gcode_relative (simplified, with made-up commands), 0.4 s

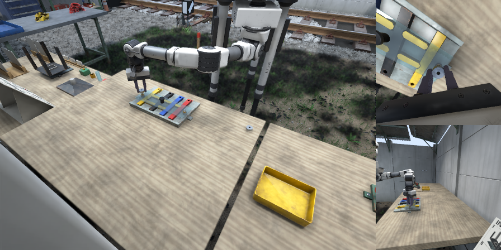R 396 -569 63, 0 0 -100, 30 -95 0, 27. Base. Camera 1218 -251 615, -72 -6 -70, -8 100 0

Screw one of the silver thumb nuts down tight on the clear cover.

G91 G1 X0.4 Y0.0 Z-7.7 A0.0 B0.0 C0.0 S0.0
